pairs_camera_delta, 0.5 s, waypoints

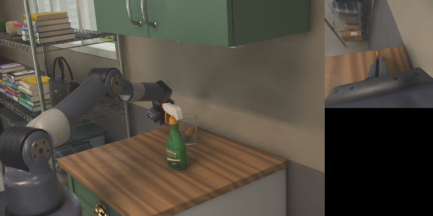R -6 56 1941, 0 53 85, 72 -58 36, 6. Camera 649, -8 -96 -28

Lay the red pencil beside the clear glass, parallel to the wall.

position x=+5 y=+22 z=+2 grip=-2
